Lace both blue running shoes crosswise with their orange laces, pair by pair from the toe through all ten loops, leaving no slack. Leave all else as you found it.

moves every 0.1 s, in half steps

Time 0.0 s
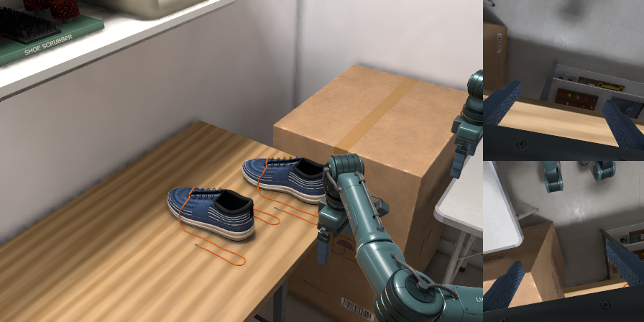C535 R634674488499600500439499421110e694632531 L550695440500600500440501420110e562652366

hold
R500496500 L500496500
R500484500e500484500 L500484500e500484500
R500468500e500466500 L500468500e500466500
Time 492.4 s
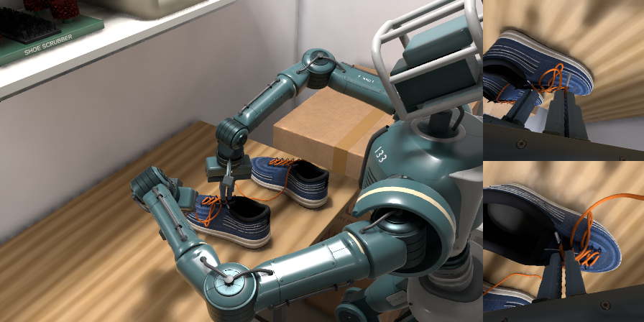C535 R483698490488598514402491480006e544626530 L463687466522579557403510522002e492654372

R499490506531512487500e478490431
R499490504526510491505
hold
hold
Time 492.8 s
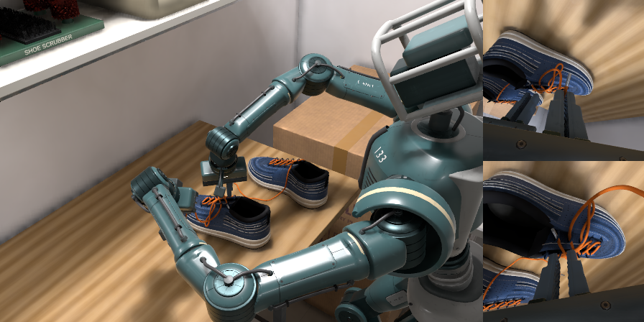C535 R483696490496595531401501485011e541625519 L462687465522579557403510522002e492654372

hold
hold
hold
R499510504508488501503
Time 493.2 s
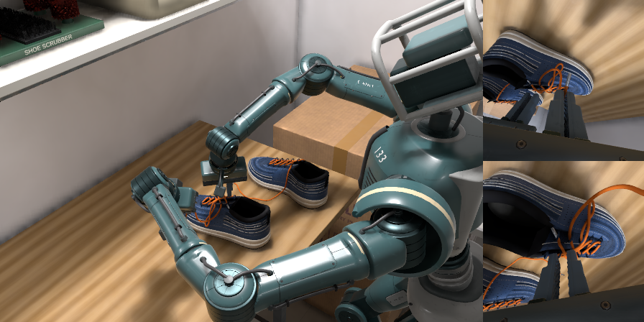C535 R483696490496595531401501485011e541625519 L462687466522579557403510522002e492654372

R499520506513478505500
R499520504509482504496
R500514502504494501500
R500510502
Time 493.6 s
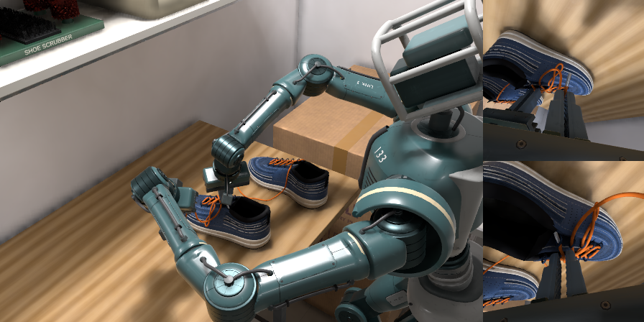C535 R483700491491593536403500475008e541625518 L463687466522579557403510522002e492654372

R500504500
hold
R500498500500500500492
hold
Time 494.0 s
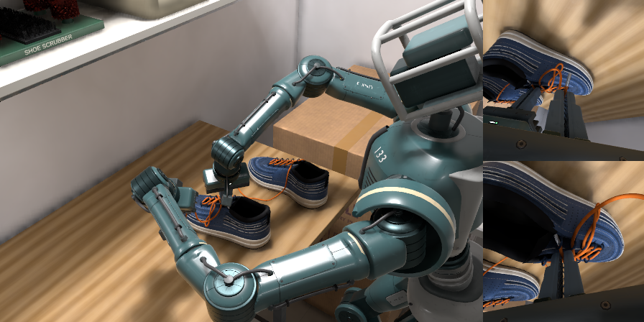C535 R483700491491593536403500475003e541626518 L463687466522579557403510522002e492654372

R500500500500502500500
R504500503506512501500
R505500507512522502500
R505500507514526503500
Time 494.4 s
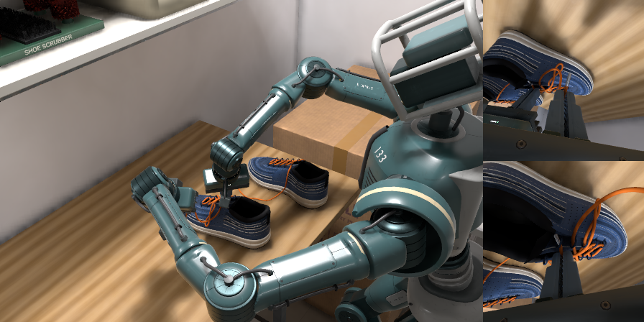C535 R483700492494591541401501483002e540626516 L463687466522579557403510522002e492654372

R507500505514526503500
R506502501508516501500
R503504496
R501504494500500500500e498508500
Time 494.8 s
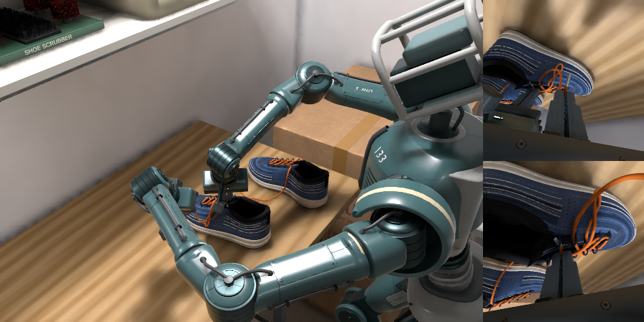C535 R484701492498588547400500495002e539627512 L463687466522579557403510522002e492654372

R501504492e498512502
R501502492e498510502
R501498494
R499496492
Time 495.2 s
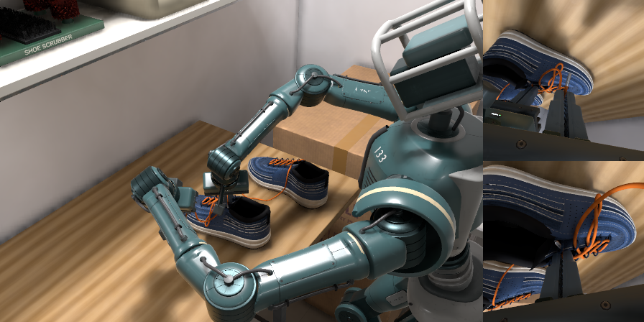C535 R484701491498588547400500495002e539629512 L462687466522579557403510522002e492653372

R499496492498500500500
R499498494486500499500
R499502496472502499500
R501504496464502499500
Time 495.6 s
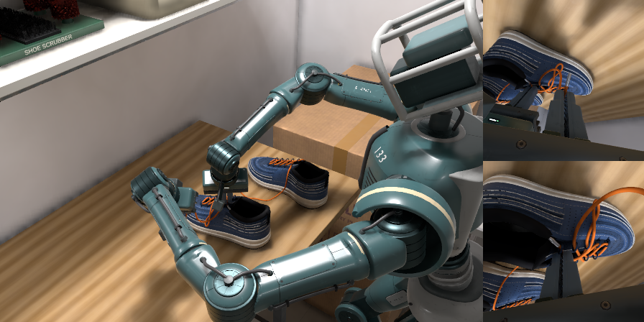C535 R484700489499593538400500496002e539629516 L462687466522579557403510522002e492654372

R501504494464502499500
R501502494464502497500
R499502494468502498500
R499502496480500498500
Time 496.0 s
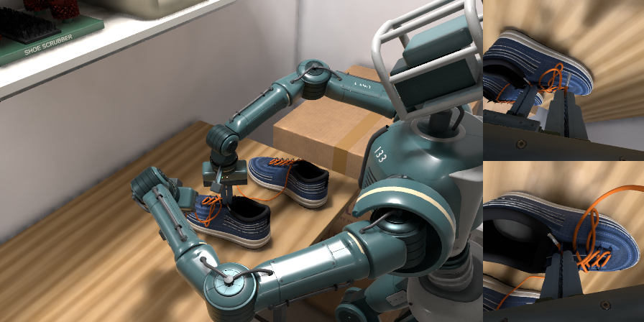C535 R484701489500599512400500497002e542632527 L462687466522579557403510522002e492654372

R500502498492500501510
R500502498498500500507
R502502498
hold
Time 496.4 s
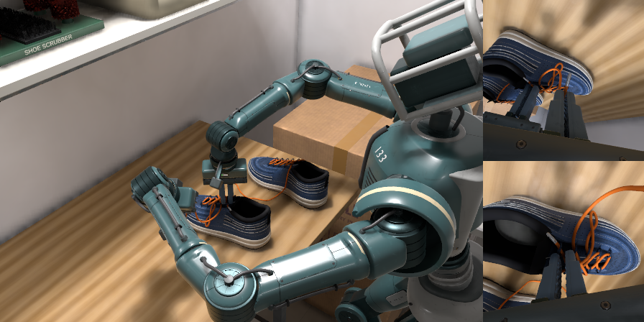C535 R484701488500600509400500497008e542633529 L463687466522579557403510522002e492653372

R500502498
R500494500502500500500
R500484500504498501500
R499482504514492501500
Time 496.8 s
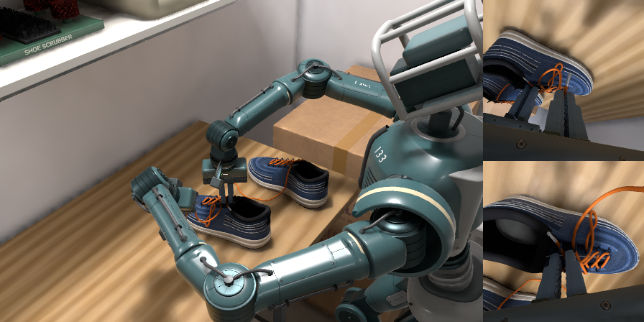C535 R484699488499600510400500496008e543632528 L462687466522579557403511522002e492654372

R497486508524488502500
R494490509528486503500e494476464
R496490509528486503503
R497492506518490501500
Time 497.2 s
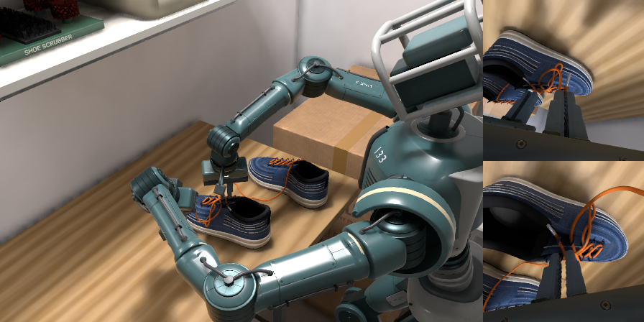C535 R483697490496596528401500486009e541627522 L462687466522579557403511522002e492654372

hold
hold
hold
hold
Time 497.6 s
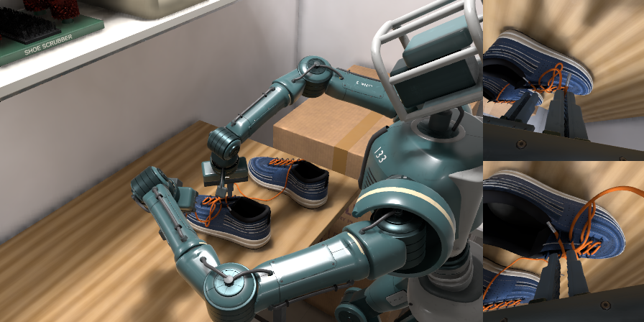C535 R483696490495595531401500484011e541627521 L462687466522579557403510522002e492654372

hold
hold
R499510504508502501503
R499520506514504503500
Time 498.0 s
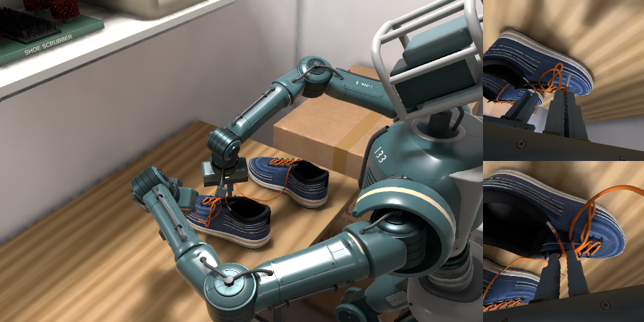C535 R483697490495594533401500485011e541627520 L463687466522579557403510522002e492654372

R499520504510504502500
R500514502504502501495
R500508500
R500504498500500500492
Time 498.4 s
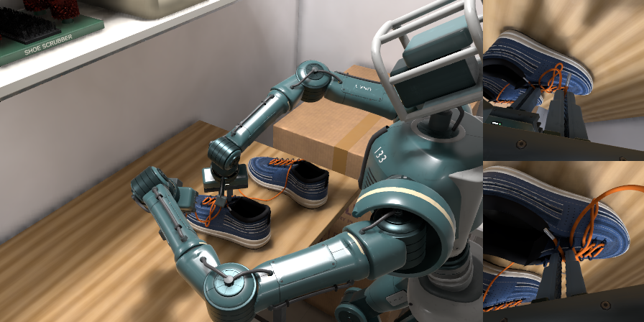C535 R483700491495593537401500487007e540629518 L463687466522579557403510522002e492654372

hold
hold
R502496498500504500500
R505492495498508500500
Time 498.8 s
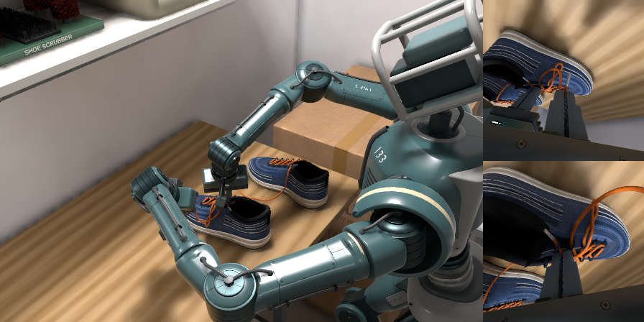C535 R483700491496593537401500488002e540629518 L462687466522579557403510522002e492654372

R505496493484508499500
R505504493468508498500
R503510492460510497500
R502508490462510497500
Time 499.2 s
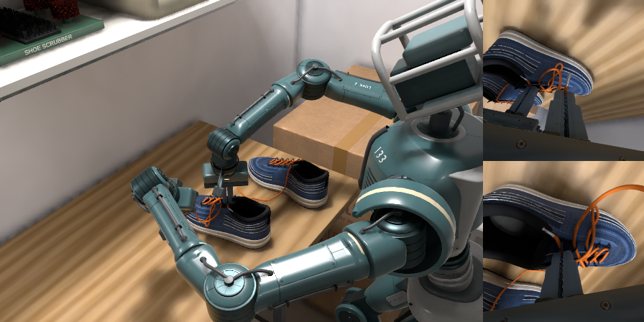C535 R484701489499598519400500495002e542631525 L463687466522579557403510522002e492654372

R501504492478506498500
R501502494492502501510
R501500496498500500507
hold
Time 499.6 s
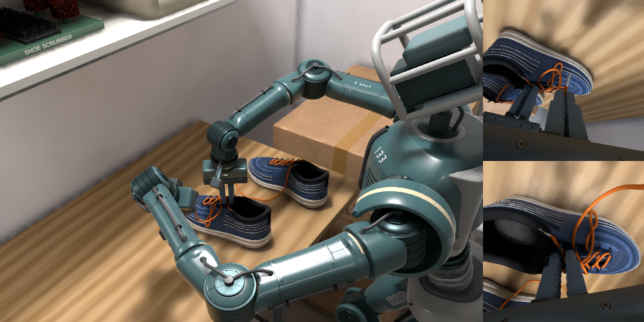C535 R484700488500600508400500498008e543633529 L463687466522579557403510522002e492654372

R500494500502498500500
R500486500504498501500
R497484504514494501500
R497486508524488502500e494476468
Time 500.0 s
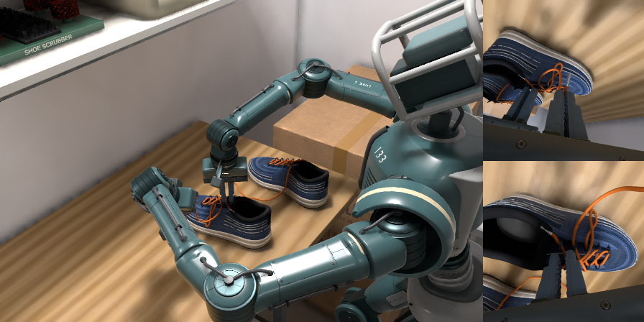C535 R484698489499599513400500495008e542631527 L463687466522579557403511522002e492654372

R496488509528484503500 L500500500
R496490509528484503503
R497494506518490501500
hold
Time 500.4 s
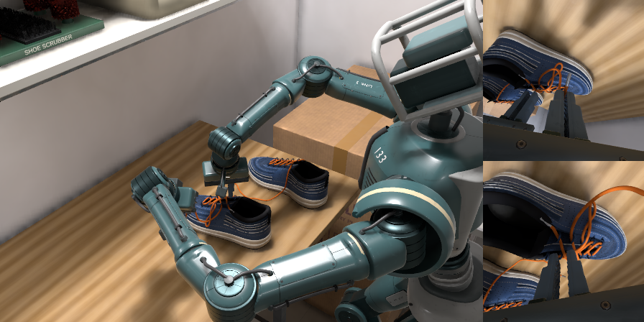C535 R484697490495595530401500485011e541627521 L463687466522579557403510522002e492654372

hold
hold
hold
hold
R504488513500488500503
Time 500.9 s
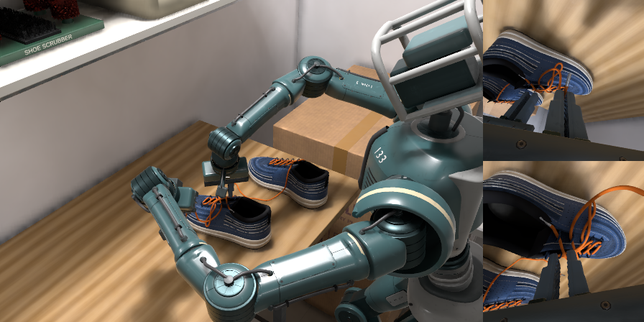C535 R483696490495595531401500485011e541627521 L463687466522579557403510522002e492654372

R509476526500474500500 L502500502500496500500
R515476541500458500500 L504500509494484497500
R519482552500446498500 L507502516487468492500
R522486559498440498500e545478577 L509504526480448488500
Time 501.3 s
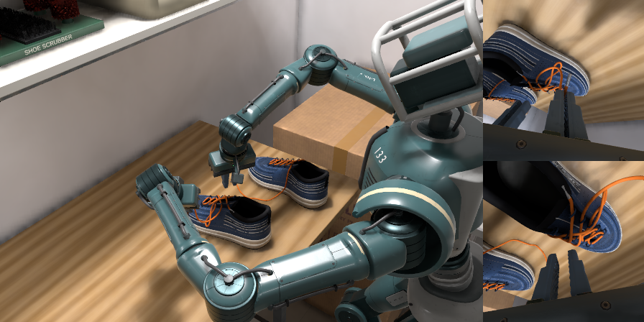C535 R486692498487595528410500457014e547623533 L463687467517581556402514510002e492653372

R522488559498440498500 L514504535474434485500
R522488555500440500500 L517502538474428485500
R521488551500440502500 L518502536472424485500
R516488544497442504500 L518502534472424485500
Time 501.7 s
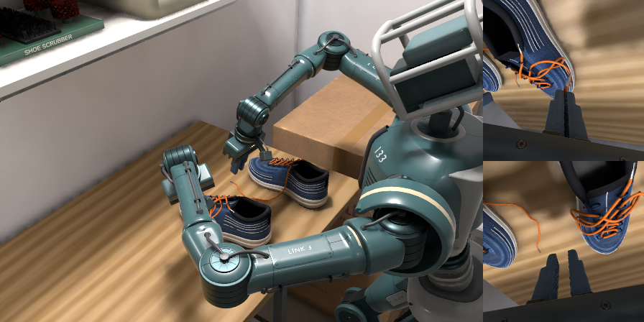C535 R491689510475595520437500422014e558621549 L467688475501590543412522457002e490647379

R513492537497442506500e558506560 L518502532473424483500e488464567
R511494528497442508500e557510555 L520504532475426483500e492466574
R510494522496442511500e556518551 L522502533475426483500e495472580
R508498514494442513500e554526547 L524502533473426483500e498476585
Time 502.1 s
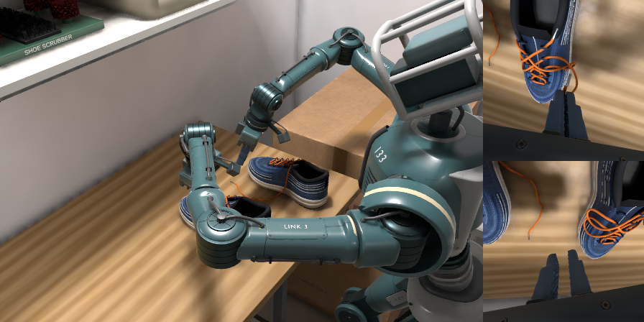C535 R494687517463593504476495403014e571623561 L471689482495597522451517415002e488640395

R506500509493442515500e551530542 L525504531472428485500
R505500505493442517500e550532538 L523504529478438488500
R506498503491442517500 L524508527484450489500
R506498503491442517500 L522514522489468492500
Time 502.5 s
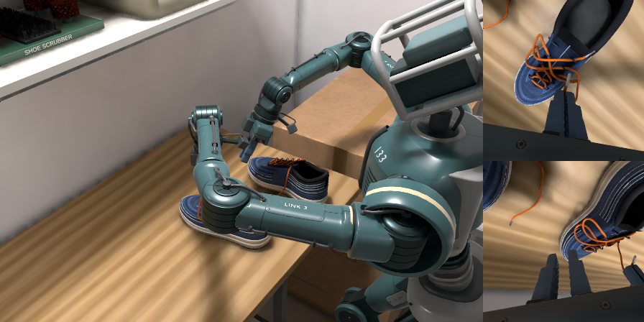C535 R495687518455588481520489403014e581630570 L477690488499600503495503400002e489638412

R507498505493442517500 L521520518494484497500
R509498504493442517500 L519522516498494500500
R509496504493446517500 L518520513
R506498503494466511500 L510512510
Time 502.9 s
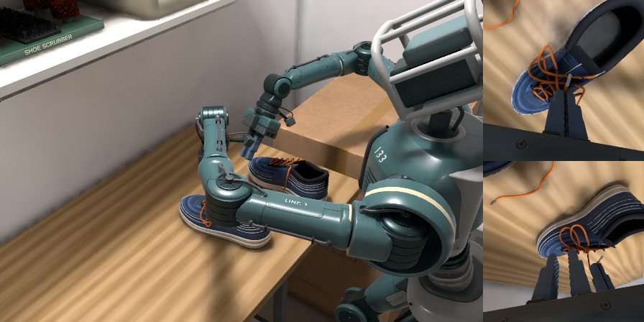C535 R497686520457580458558489420014e588639574 L481694491500600500503500400002e490640416

L503504505
hold
R500500500502500500500
R500500500
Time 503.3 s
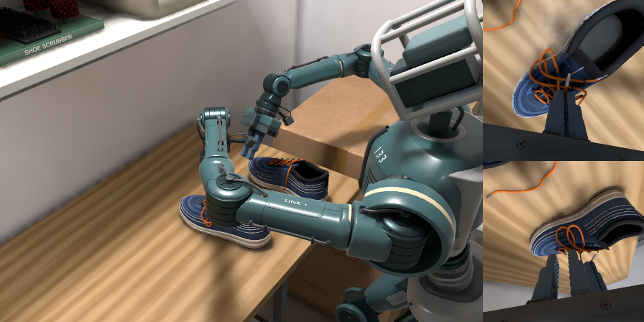C535 R497686520458579455563490423014e589640574 L481695492500600500503500400002e490640417

hold
hold
hold
L500502500500498500500
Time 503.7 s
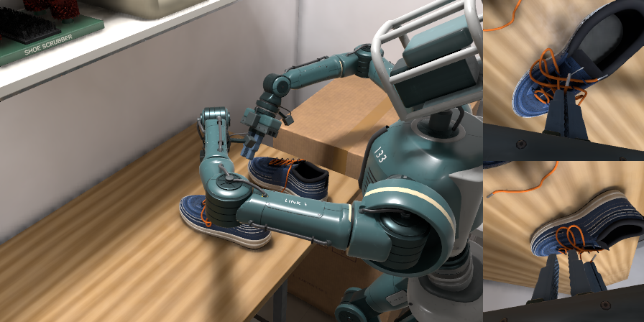C535 R497686520458579456563490423014e589640574 L481695492500600500503500400002e490640417

L500508500499494504500
L502514502499490508500
L506516503498490510500
L504516503498492510500
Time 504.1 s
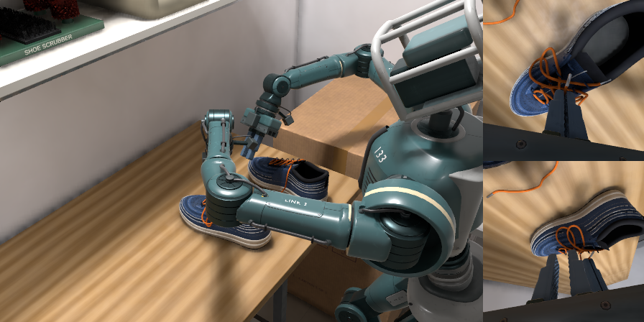C535 R497686520458579456563490423014e589640574 L482697492495600499509500400002e491640417

L502512500
L502506500500498502500
L505502497
L509502496
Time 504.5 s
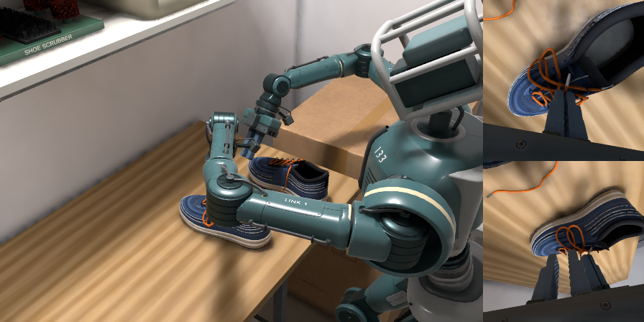C535 R497686520458579456563490423014e589640574 L482699492493600499511500401002e490641417

L511502498
L508502501
L506502501
L502502500500498502500
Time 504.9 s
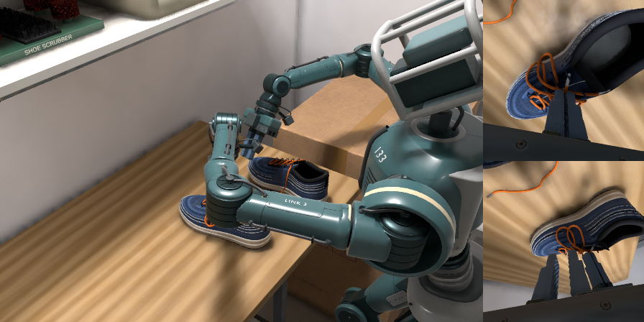C535 R497686520458579456563490423014e589640574 L484699492493600499511500401002e490641417

L498502498498488512500
L499504496494476523500
L501504494491470529500e509480526
L501504496490470531500
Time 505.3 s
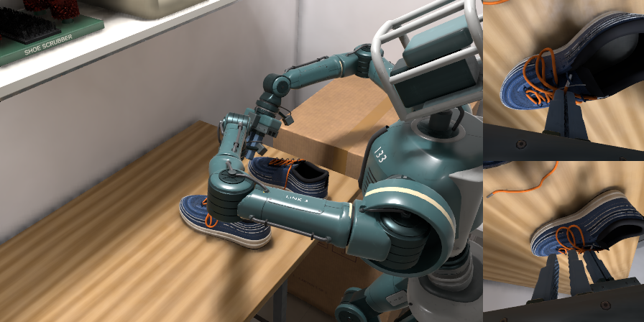C535 R497686520458579456563490423014e589640574 L484700491479598493526498403002e491639420

L503504494492470531500
L505504497495476528500
L504502499501496514500
L504500503510518502500
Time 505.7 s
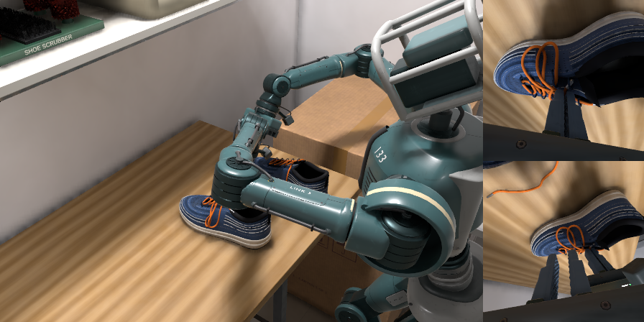C535 R497686520458579456563490423014e589640574 L485701491464592486539501408002e493637425

L504500503516528493500
L506502503517528487500
L508504503518518479500e486508453
L508504501519508473500
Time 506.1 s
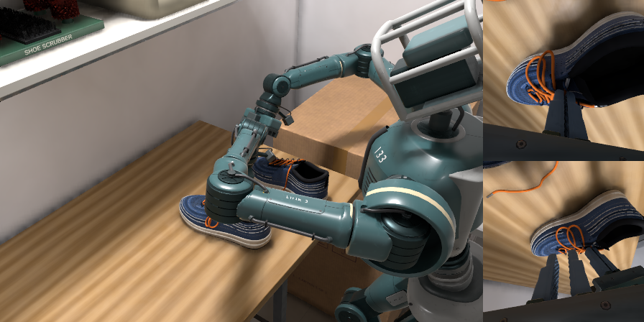C535 R497686520458579456563490423014e589640574 L486701491471596503523510403002e490638415

L504500501512502480500
hold
hold
L502500500500500500500
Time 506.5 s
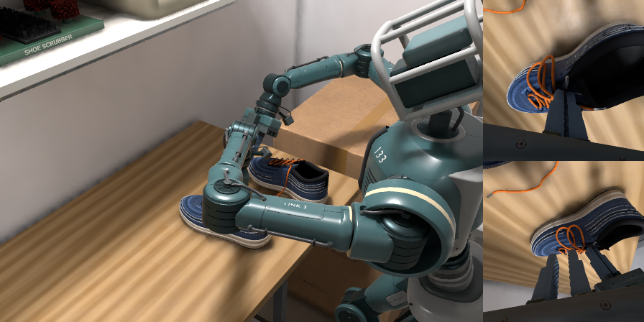C535 R497686520458579456563490423014e589640574 L487701491480598509523513404002e489639412

hold
hold
hold
hold
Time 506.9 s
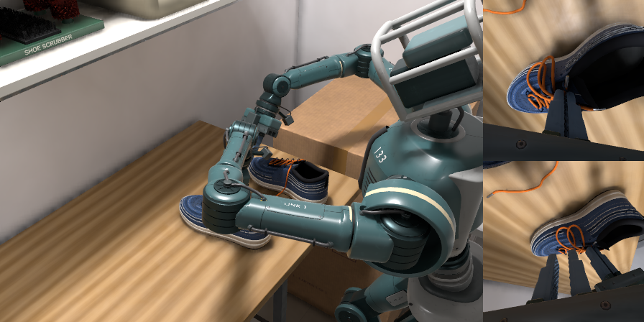C535 R497686520458579456563490423014e589640574 L487701491480598509523513404002e489639412

hold
hold
hold
L500500500500500500510
L500500500500500500507
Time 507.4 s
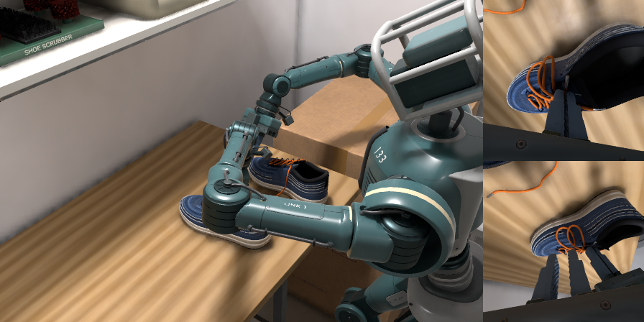C535 R497686520458579456563490423014e589640574 L487701491480598509523513404005e489639412

hold
hold
L500498500
L500490500
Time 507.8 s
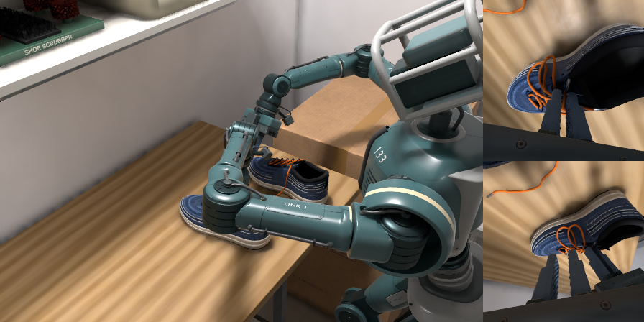C535 R497686520458579456563490423014e589640574 L487701491480598509523513404008e489639412

L498482500496498501500
L496484497489494506500
L494488497482490511500
L494490497479486514500
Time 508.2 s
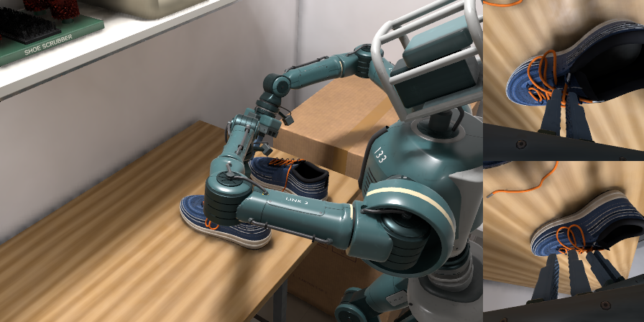C535 R497686520458579456563490423014e589640574 L486698491476597501527507404008e491637416

L496492497481488513503
L496496497489492506500
L498498500
hold
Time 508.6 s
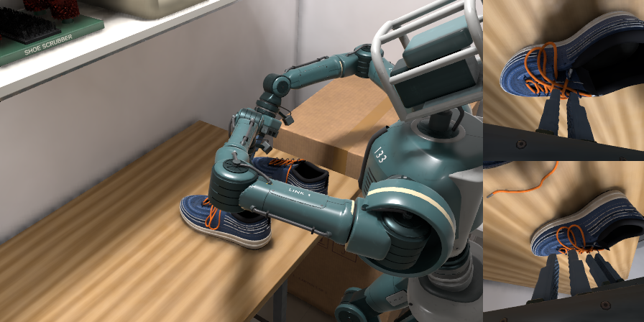C535 R497686520458579456563490423014e589640574 L485697491471595490533500405011e492635421

hold
hold
hold
L496510499497504508503
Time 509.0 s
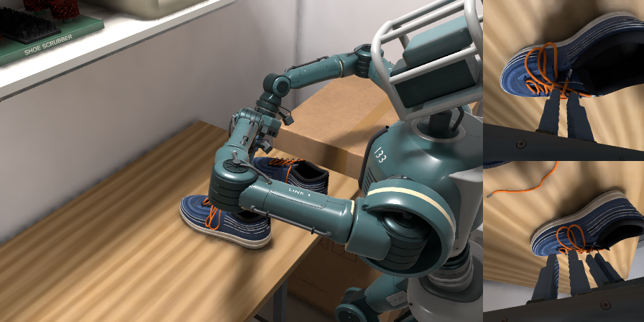C535 R497686520458579456563490423014e589640574 L485697491471595490533500405011e492635421

L492520497495504513500
L496520497496504509497
L498514500499502504500
L500508500500500502500
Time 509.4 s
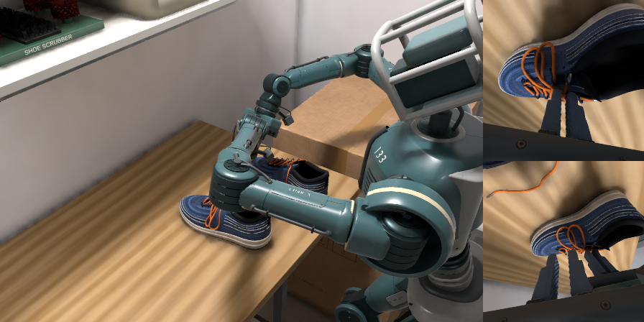C535 R497686520458579456563490423014e589640574 L484701490465593489530500405008e493636423

L500504500500500500492
hold
L500500500500498502500
L499502496496486511500
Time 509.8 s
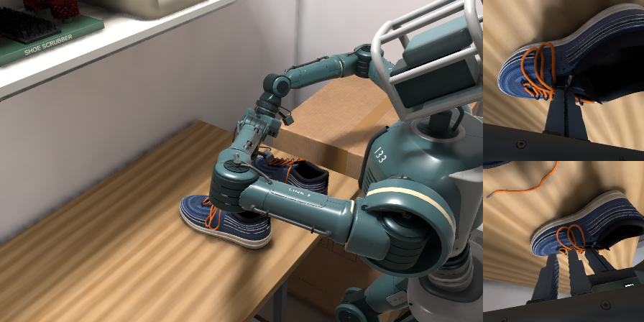C535 R497686520458579456563490423014e589640574 L484701490464593489531500405002e493636423

L499504494492476519500e514490533
L501504496493482515500
L504502499
L506502501
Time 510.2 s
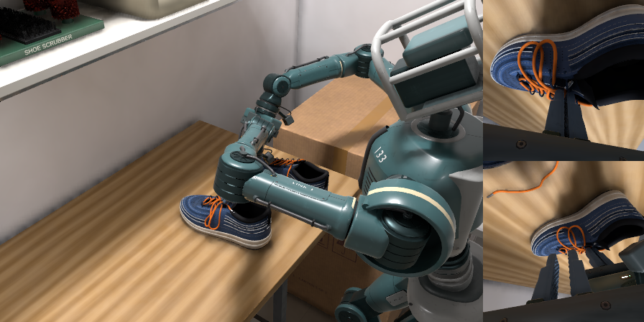C535 R497686520458579456563490423014e589640574 L485702489457588480541500409002e495635428

L508500503
L508498503
L508498503
L508496503
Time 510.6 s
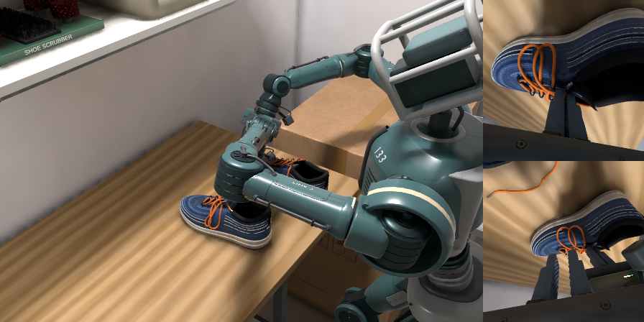C535 R497686520458579456563490423014e589640574 L486702490457588480541500409002e495635429

L509494504503500496500
L508494503507502483500
L504498501513504472500
L500500500510502479500
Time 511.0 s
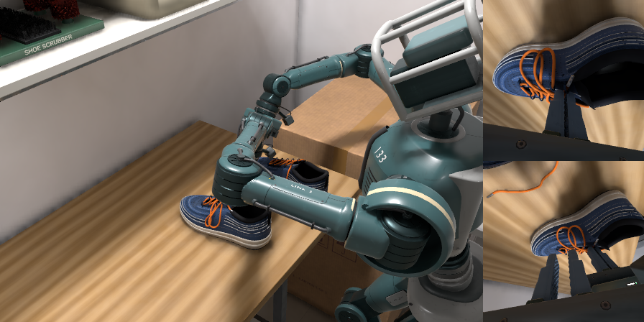C535 R497686520458579456563490423014e589640574 L487701491467593486540500408002e493636425

L500500500503500492510
L502500502500500498507
L500500500
hold
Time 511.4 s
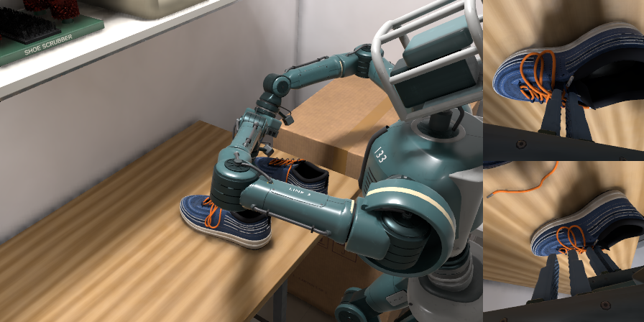C535 R497686520458579456563490423014e589640574 L487701491471595487540500408008e493637424

hold
L500492500
L498484500500502500500
L492484499500510498500
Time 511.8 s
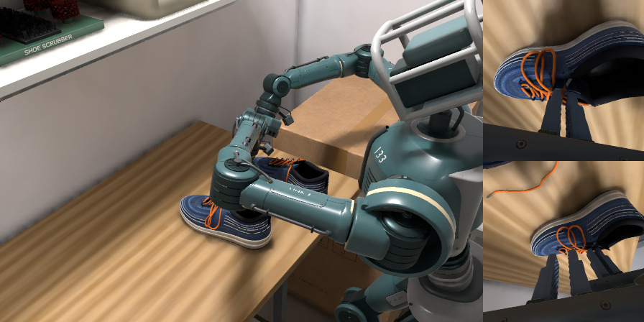C535 R497686520458579456563490423014e589640574 L487699491470595488539500408008e493636423

L486488497500516498503
L490494498500512498500
hold
L500500500500502500500
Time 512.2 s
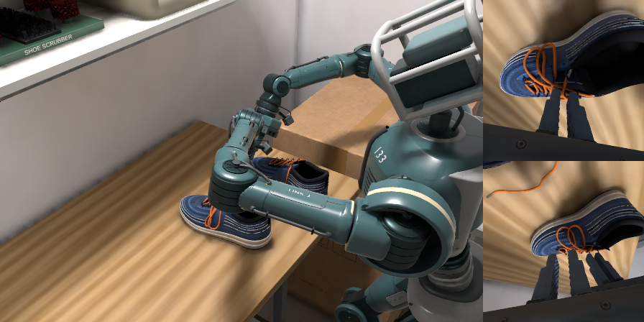C535 R497686520458579456563490423014e589640574 L485698490471595490532500405011e492635421

hold
hold
L498508500500486500503
L498514500500474500500
